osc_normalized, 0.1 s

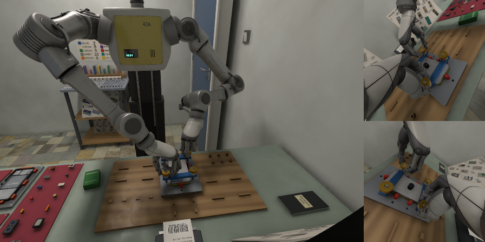R 573 88 77, -1 0 -100, 11 99 -1, 24, tips 15 27 135, 26 66 135, 7 67 136, -11 43 71. L 464 187 78, 0 1 -100, -88 47 1, 23, tips 15 -31 134, 26 -70 135, 7 -71 135, -11 -44 71. Base. Camera 1088 63 544, -88 14 -45, 15 99 1

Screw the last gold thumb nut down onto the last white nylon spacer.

[0.004, -0.006, -0.001, -0.005, -0.002, -0.291, 0.89, 0.006, 0.054, -0.015, -0.004, -0.024, -0.006, 0.000, -0.023, -0.013, 0.000, 0.000, -0.010, -0.002, 0.000, 0.000, -0.003, 0.002, -0.291, 0.89, 0.004, -0.021, -0.007, -0.002, 0.007, -0.002, 0.000, 0.010, -0.002, 0.000, 0.000, -0.009, 0.000, 0.002, 0.002]
